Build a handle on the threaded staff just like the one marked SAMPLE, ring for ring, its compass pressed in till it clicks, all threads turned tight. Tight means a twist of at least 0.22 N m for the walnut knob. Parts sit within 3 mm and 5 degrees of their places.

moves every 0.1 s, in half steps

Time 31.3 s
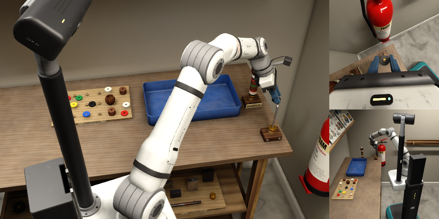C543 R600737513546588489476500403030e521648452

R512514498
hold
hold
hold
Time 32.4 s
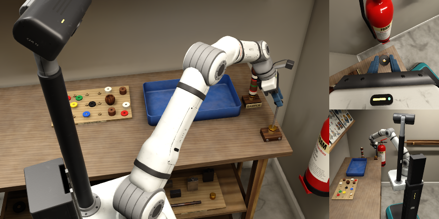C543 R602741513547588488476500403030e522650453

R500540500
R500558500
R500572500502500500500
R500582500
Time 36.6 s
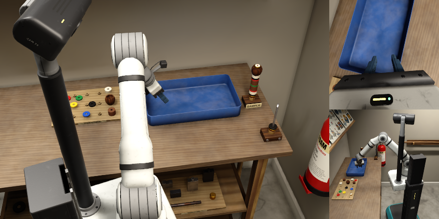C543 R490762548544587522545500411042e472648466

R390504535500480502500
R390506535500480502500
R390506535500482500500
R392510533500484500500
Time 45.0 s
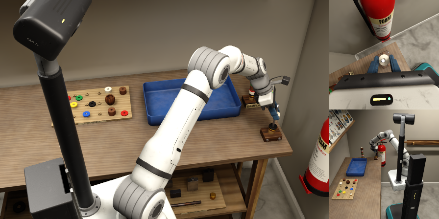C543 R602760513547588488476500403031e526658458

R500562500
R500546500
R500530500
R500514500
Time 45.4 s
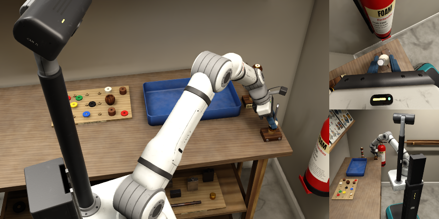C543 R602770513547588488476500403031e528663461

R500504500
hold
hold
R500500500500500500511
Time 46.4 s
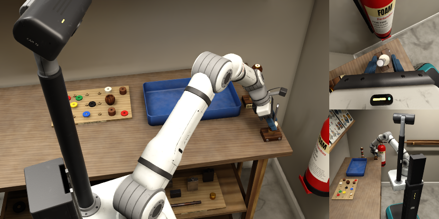C543 R602771513547588488476500403042e528663461

R475480506
R455464511
R439454513
R422450520
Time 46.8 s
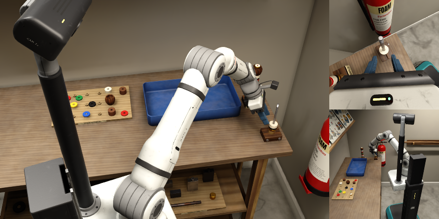C543 R591763516547588489476500403042e523658460

R406456522
R396474524
R392490525
R392502525
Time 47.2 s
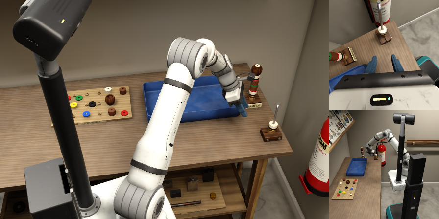C543 R573758520547588489476500403042e511651461

R392504525
R392504523
R390504525500498500500
R390504525
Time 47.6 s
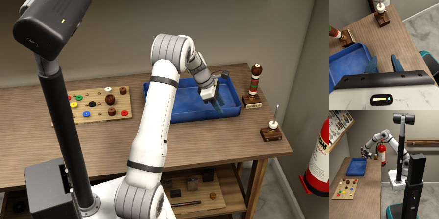C543 R548759526548587489477500403042e500649463

R390506523
R392506523
R392506525
R392504525
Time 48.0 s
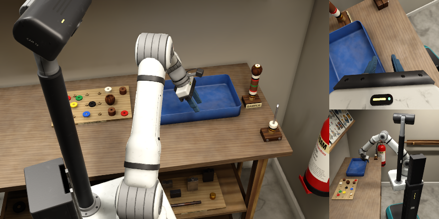C543 R525760531548587489477500403042e488649466

R392504525
R392504525
R390506525
R390506525
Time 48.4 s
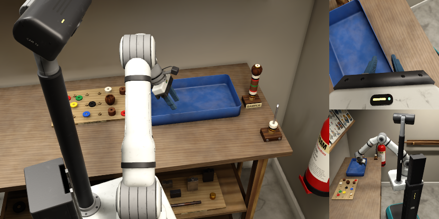C543 R502761536548587489477500403042e477651469

R392506525
R392504523500498502500
R392504523
R392504525
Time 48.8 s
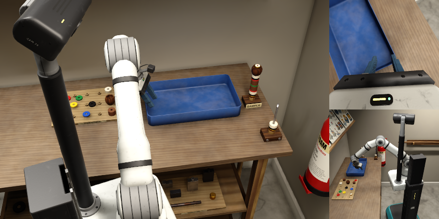C543 R480762541547587489478500403042e466656472

R392506525
R392508525
R396512522
R416530517
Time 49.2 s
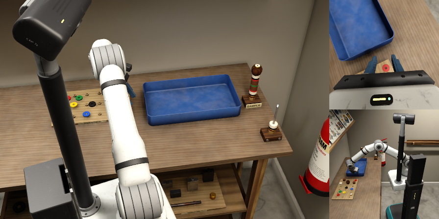C543 R458764546547587489478500403042e454663476

R441546513
R469548507
R488538504
R498520500
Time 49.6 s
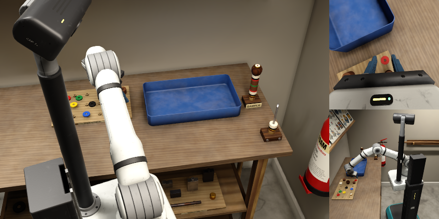C543 R452773547547587489477500403042e449671479

R500508500
hold
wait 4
R500512500
R500524498
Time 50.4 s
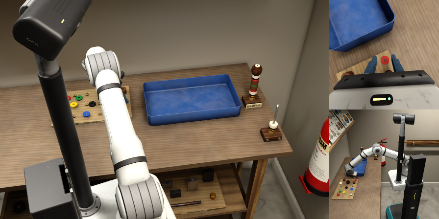C543 R452774548547588489478500403042e449672479

R498530498
R498530500
R500528500
R500524500
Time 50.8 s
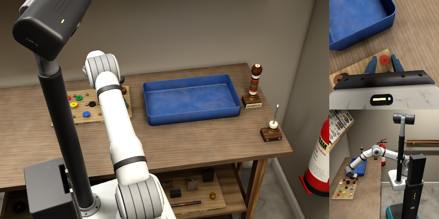C543 R452780547547588489477500403042e448676481

R500514500
hold
hold
R500500500500500500460
R500500498500500500460
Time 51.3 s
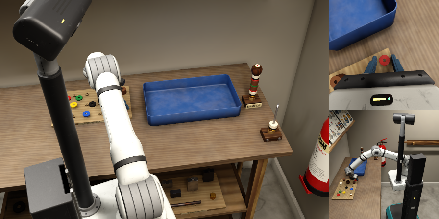C543 R452782547547588489478500403042e448677481

R500500498500500500460
R500498500500500500462
hold
hold
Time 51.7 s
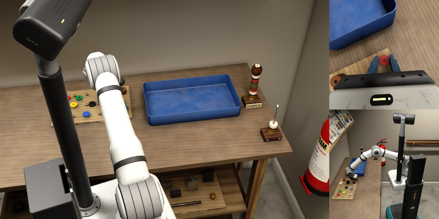C543 R452782547547588489477500403031e448677481

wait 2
R500486500
R500468500
R502442498
R506424497
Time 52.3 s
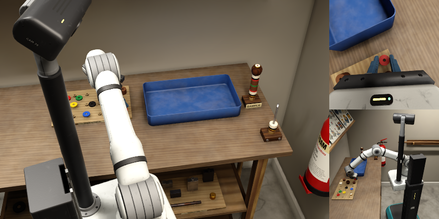C543 R452776547547588489478500403031e448673480

R517412495
R533412493
R555420488
R576434482
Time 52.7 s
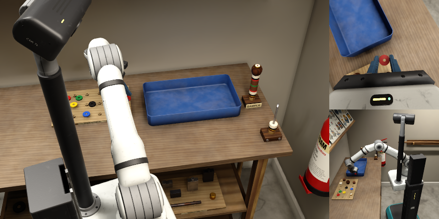C543 R458759546547588490478500403031e454661474

R592454480
R604472478
R608482477
R610484475
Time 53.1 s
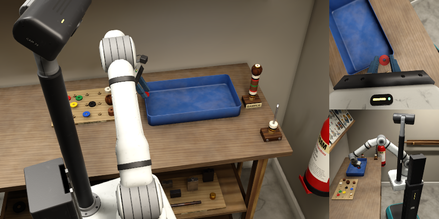C543 R476752542547588489478500403031e464652469

R609484473
R611484475500502498500
R611484475
R610486475
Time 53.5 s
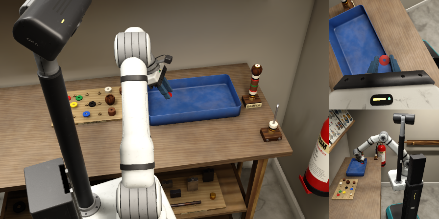C543 R502748536547588489477500403031e476646464

R610484475500500500500
R610484475
R610484475
R610486475
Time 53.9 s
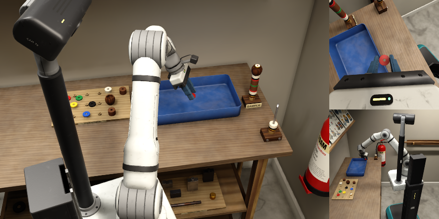C543 R525745531547588489477500403031e486643460

R610484475
R611484475
R610484475
R610486475
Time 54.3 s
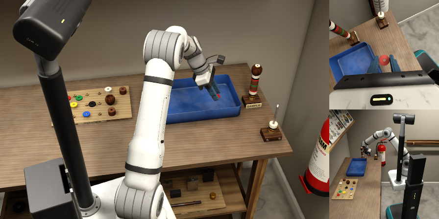C543 R548742525547588489477500403031e496641457

R610486475
R610486475
R610484475
R610484475
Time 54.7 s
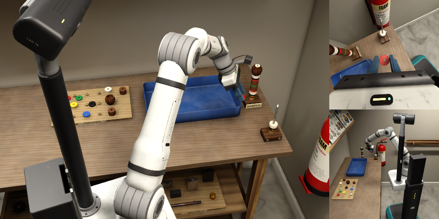C543 R568740521546588489477500403031e507643454

R610484475
R608486475500502498500
R600490477
R588496480
